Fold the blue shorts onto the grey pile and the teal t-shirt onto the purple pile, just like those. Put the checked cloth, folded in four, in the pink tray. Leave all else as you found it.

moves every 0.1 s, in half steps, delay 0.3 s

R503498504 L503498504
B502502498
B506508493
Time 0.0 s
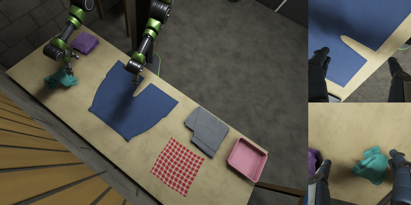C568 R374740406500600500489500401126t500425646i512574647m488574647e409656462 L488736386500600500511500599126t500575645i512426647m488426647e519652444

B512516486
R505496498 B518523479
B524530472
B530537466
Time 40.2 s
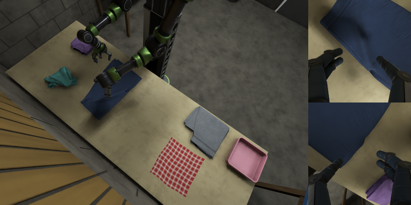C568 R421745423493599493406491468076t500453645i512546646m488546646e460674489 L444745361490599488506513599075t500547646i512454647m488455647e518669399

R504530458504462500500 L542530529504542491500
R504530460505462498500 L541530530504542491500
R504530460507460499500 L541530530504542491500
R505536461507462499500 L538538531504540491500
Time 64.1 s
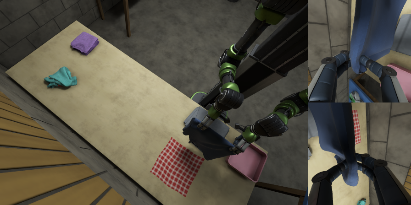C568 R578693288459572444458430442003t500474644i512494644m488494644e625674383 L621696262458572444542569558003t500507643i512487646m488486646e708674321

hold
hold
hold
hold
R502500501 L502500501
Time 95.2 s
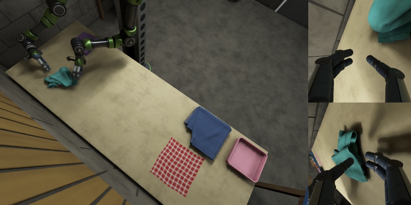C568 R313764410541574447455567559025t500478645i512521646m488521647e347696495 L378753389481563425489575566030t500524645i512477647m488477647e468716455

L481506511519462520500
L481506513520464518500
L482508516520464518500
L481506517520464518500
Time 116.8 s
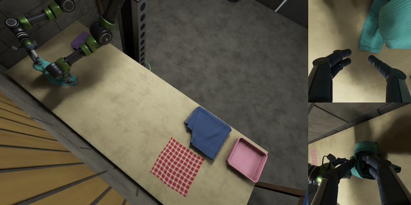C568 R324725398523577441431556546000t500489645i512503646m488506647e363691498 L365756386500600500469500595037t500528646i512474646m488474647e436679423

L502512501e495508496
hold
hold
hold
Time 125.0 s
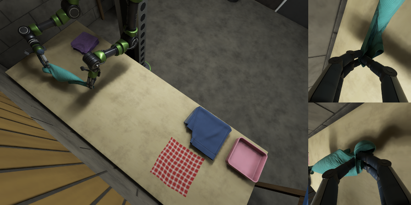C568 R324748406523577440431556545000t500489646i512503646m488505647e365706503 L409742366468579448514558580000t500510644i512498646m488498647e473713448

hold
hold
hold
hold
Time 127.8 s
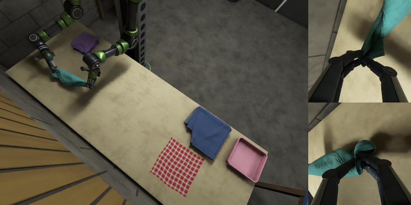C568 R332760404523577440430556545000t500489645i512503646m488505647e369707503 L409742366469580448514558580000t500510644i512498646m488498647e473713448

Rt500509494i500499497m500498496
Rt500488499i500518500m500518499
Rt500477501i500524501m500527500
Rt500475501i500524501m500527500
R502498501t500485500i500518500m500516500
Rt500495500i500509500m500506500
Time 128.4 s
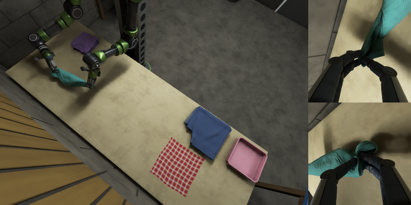C568 R332760404523577440431556545020t500480645i512516646m488518646e369707503 L409742366469580448514558580000t500510644i512498646m488498647e473713448

Rm500501500
Rt500501500
Rt500501500m500499500
R502496501
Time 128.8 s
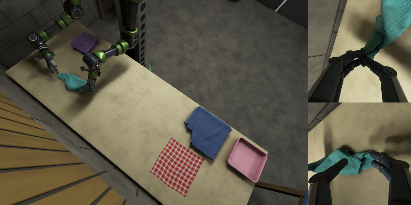C568 R332760404523577440430556545051t500465645i512532647m488534646e369707503 L409742366469580448514558580000t500510644i512498646m488498647e473713448

hold
R502494501
hold
R501496503
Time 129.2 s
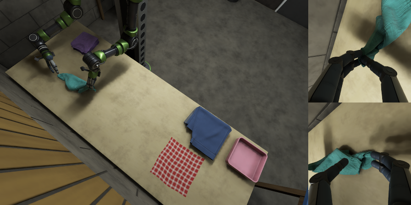C568 R332760404523577440430556545050t500466645i512532647m488533646e369707503 L409742366469580448514558580000t500510644i512498646m488498647e473713448

R501496503
hold
R502494501
hold
hold
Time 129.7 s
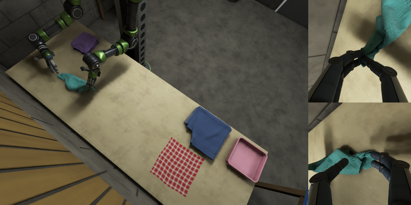C568 R332759404523577440430556545050t500466645i512532647m488533646e369707503 L409742366469580448514558580000t500510644i512498646m488498647e473713448

R502496501
R501494503
hold
hold
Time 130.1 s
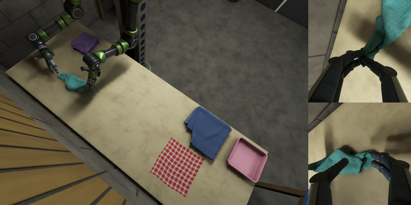C568 R332759404523577440431556545050t500466645i512532647m488533646e369707503 L409742366469580448514558580000t500510644i512498646m488498647e473713448

hold
R494496508
R484492519
R469486532
R461484541
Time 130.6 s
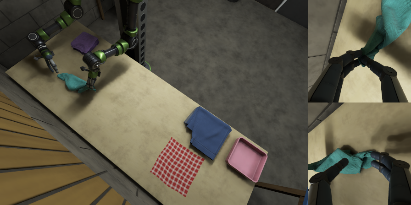C568 R332758404523577440430556545050t500466645i512532647m488533646e369707504 L409742366469580448514558580000t500510644i512498646m488498647e473713448

R455482548
R456478550502502501500
R465472552507508503500
R475468552514516507500
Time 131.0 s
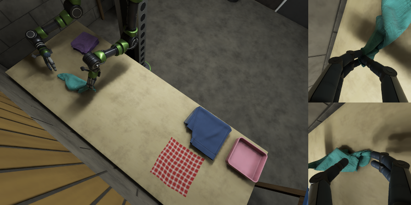C568 R327756410523577440431556545050t500466645i512532647m488533646e367707506 L409742366469580448514558580000t500510644i512498646m488498647e473713448

R481462555517522510500
R482462553517522510500
R485468546515520509500
R488476534512514508500
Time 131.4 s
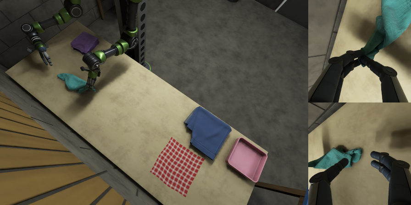C568 R320752419517580443432552552050t500466645i512532647m488533646e370709511 L409742366469580448514558580000t500510644i512498646m488498647e473713448

R492486521507510503500
hold
hold
hold
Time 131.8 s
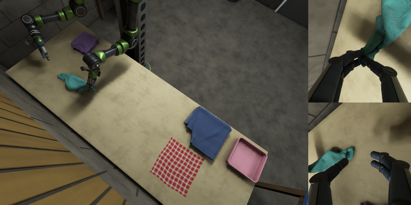C568 R317747426507586449436543564050t500466645i512532647m488533646e374711514 L409742366469580448514558580000t500510644i512498646m488498647e473713448

R502496501
R502492501 L502492501
R502480501e498482499 L502482501e499482497
R502466501e498466499 L502466501e499466497
R502452501e498452499 L501452503e498452499
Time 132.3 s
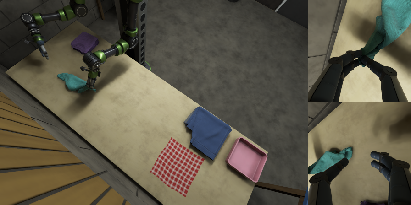C568 R317746427506586450437542565050t500466645i512532647m488533646e374711515 L409742366469580448514558580000t500510644i512498646m488498647e473713448

R502442501e498450499 L501442503e497448496
R502438501e498448499 L501438503e495448496
R502440501e498448499 L502442501e497448496
R502446501e498448499 L502446501e499448497
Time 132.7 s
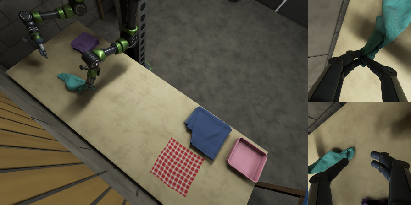C568 R317740427506586450437542565050t500466645i512532647m488533646e374704515 L409736366469580448514558580000t500510644i512498646m488498647e473706447

R502448501e498448499 L502448501e499448497
R502448501e498448499 L502448501e499448497
R501448503e498448499 L502448501e499448497
R501448503e498448499 L502446501e499448497
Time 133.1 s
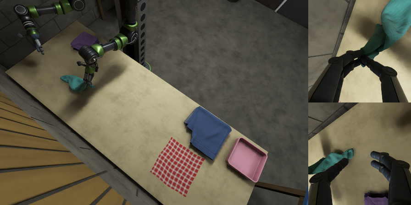C568 R317730427506586450437542565050t500466645i512532647m488533646e374695515 L409726366469580448514558580000t500510644i512498646m488498647e473697447

R501448503e498448499 L502448501e499448497
R502446501e498448499 L502446501e499448497
R502448501e498448499 L501448503e498448499
R502448501e498448499 L501446503e499448497
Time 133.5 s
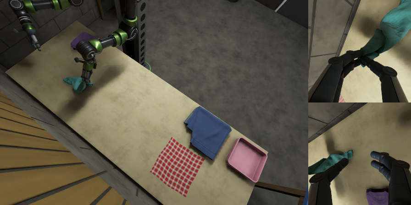C568 R317721427506586450437542565050t500466645i512532647m488533646e374686515 L409717366469580448514558580000t500510644i512498646m488498647e473688447

R502448501e498448499 L501448503e498448499
R502448501e498448499 L502450501e499448497
R502454501e498448499 L502456501e500448500
R502464501e500454500 L504466502e502454501
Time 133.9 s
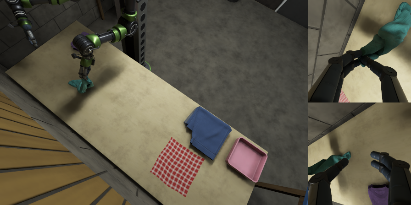C568 R317712427506586450437542565050t500466645i512532647m488533646e374677515 L409708366469580448514558580000t500510644i512498646m488498647e473679447

Re500470500 L504478502e500470500
hold
hold
hold
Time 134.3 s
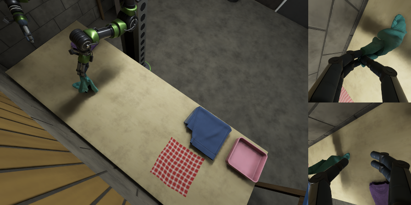C568 R317704427506586450437542565050t500466645i512532647m488533646e374669515 L409701366469580448514558580000t500510644i512498646m488498647e473671448

hold
hold
R503496504
R505498504 L499490506497502501500
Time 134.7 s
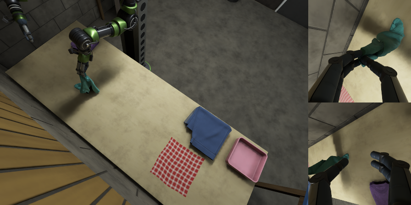C568 R317704427506586450437542565050t500466645i512532647m488533646e374669515 L409700366469580448514558580000t500510644i512498646m488498647e473670448

R510504507 L495476511493506501500
R515510511 L491456520486510502500
R521518517499498502500 L485436526480514506500
R526522521 L483422532474516508500
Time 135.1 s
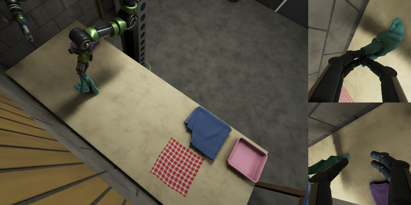C568 R317704427506586450437542565050t500466645i512532647m488533646e375669515 L409699366468579448514559580000t500510644i512498646m488498647e473671448

R527524522 L481416535472518507500
R527524522 L480416537472520507500
R527524522 L479416534472520507500
R526524519 L481416531474516508500
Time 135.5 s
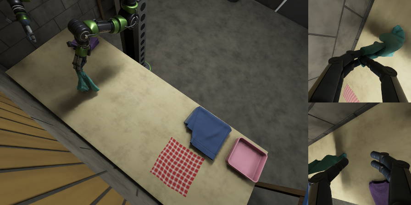C568 R321707430506586449436542564050t500466645i512532647m488533646e379670518 L406688370461571441519569570000t500510644i512498646m488498647e475671452

R523522517497500496500 L483412527475510510500
R521520517494500495500 L486410524475504510500
R519520516493500492500 L489410524476500513500
R519520516493500492500 L490410522476498513500
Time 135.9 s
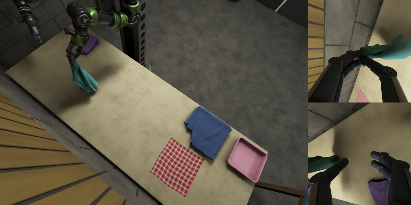C568 R325712433506586449436542564050t500466645i512532647m488533646e383671521 L402673376452559435523580556000t500510644i512498646m488498647e476672455

R517520515493500492500 L492410523476498513500
R518522517493500492500 L490410522477498511500
R517520515492500494500 L490410522479498512500
R517520515492500494500 L491410520479498512500
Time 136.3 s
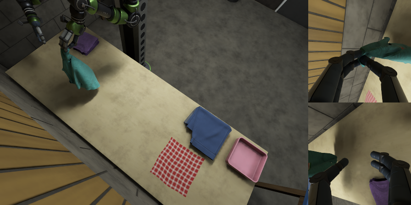C568 R328716436510583446438548562050t500466645i512532647m488533646e386672523 L399657380448545428517588544000t500510644i512498646m488498647e476672456

R517520515492500494500 L492410521476498513500
R517518515494500493500 L493418519479498512500
R516514512496500494500 L494432517482498509500
R512510508497500496500 L497454512489500506500
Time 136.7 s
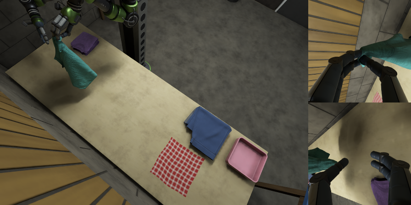C568 R331719438513581442440553560050t500466645i512532647m488533646e387672524 L398643383446533423511594533000t500510644i512498646m488498647e473671455

R505504504 L499474506
hold
hold
hold
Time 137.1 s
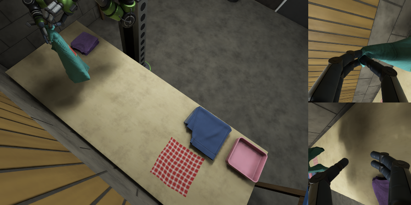C568 R333722440516578440442557559050t500466645i512532647m488533646e389672525 L396630385446521419505597523000t500510644i512498646m488498647e469671453

hold
hold
hold
hold
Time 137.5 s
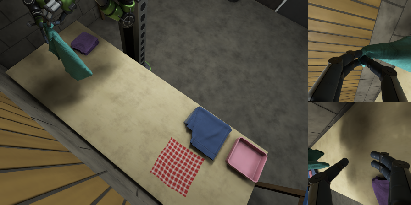C568 R333722440516578440442557558050t500466645i512532647m488533646e389672525 L396629386445521419505598522000t500510644i512498646m488498647e469671453

hold
hold
hold
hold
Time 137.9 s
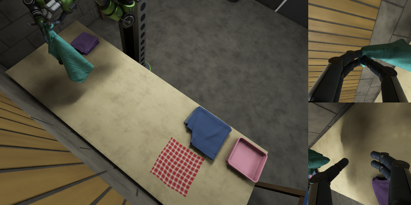C568 R333722440516578440442557558050t500466645i512532647m488533646e389672525 L396629386445521419505598522000t500510644i512498646m488498647e469671453

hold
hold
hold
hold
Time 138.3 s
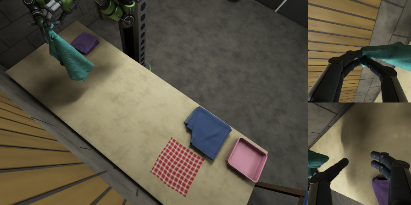C568 R333722440516578440442557558050t500466645i512532647m488533646e389672525 L396629386445521419505598522000t500510644i512498646m488498647e469671453

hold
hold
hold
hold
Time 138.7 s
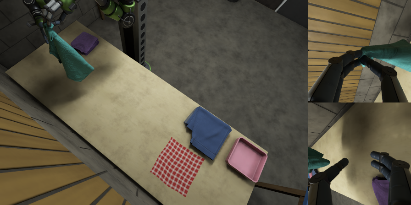C568 R333722440516578440442557558050t500466645i512532647m488533646e389672525 L396629386445521419505598522000t500510644i512498646m488498647e469671453

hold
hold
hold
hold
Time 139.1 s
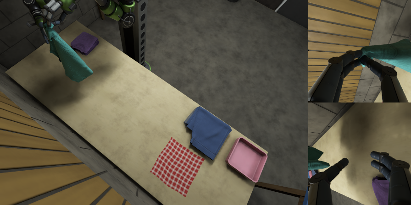C568 R333722440516578440442557558050t500466645i512532647m488533646e389672525 L396629386445521419505598522000t500510644i512498646m488498647e469671453

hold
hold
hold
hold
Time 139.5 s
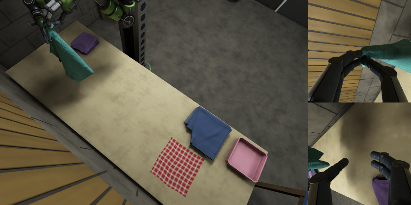C568 R333722440516578440442557558050t500466645i512532647m488533646e389672525 L396629386445521419505598522000t500510644i512498646m488498647e469671453

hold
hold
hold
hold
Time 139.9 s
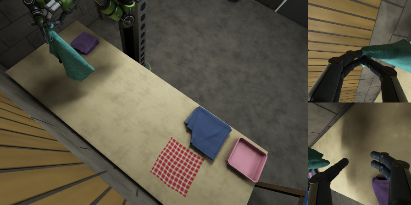C568 R333722440516578440442557558050t500466645i512532647m488533646e389672525 L396629386445521419505598522000t500510644i512498646m488498647e469671453

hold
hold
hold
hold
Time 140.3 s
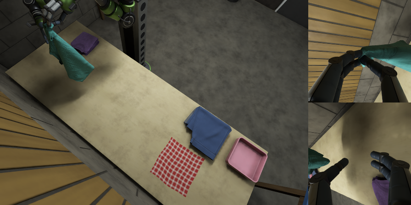C568 R333722440516578440442557558050t500466645i512532647m488533646e389672525 L396629386445521419505598522000t500510644i512498646m488498647e469671453

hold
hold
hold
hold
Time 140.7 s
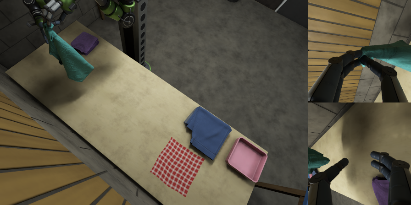C568 R333722440516578440442557558050t500466645i512532647m488533646e389672525 L396629386445521419505598522000t500510644i512498646m488498647e469671453

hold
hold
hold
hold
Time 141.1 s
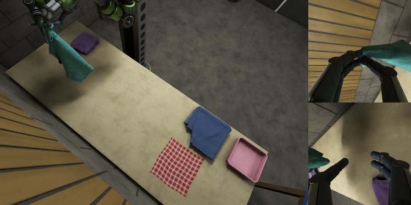C568 R333722440516578440442557558050t500466645i512532647m488533646e389672525 L396629386445521419505598522000t500510644i512498646m488498647e469671453

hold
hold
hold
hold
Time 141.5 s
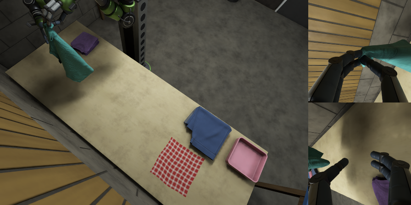C568 R333722440516578440442557558050t500466645i512532647m488533646e389672525 L396629386445521419505598522000t500510644i512498646m488498647e469671453

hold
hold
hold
R508498497496496505500t500495500i500506500m500505500
